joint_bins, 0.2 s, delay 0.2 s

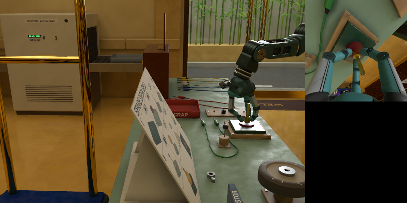R joints 23 44 44 -9 -65 -158, 566 -205 941, -20 18 -96, -71 65 27, 26, tips 0 -21 153, 19 11 153, -18 11 153. Torso joints 813. Base. Camera 1565 260 1323, -69 -66 -29, -69 73 0

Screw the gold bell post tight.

128 128 127 126 128 133 4 128 127 127 127 128 128 128 128 128 128 128 128 128
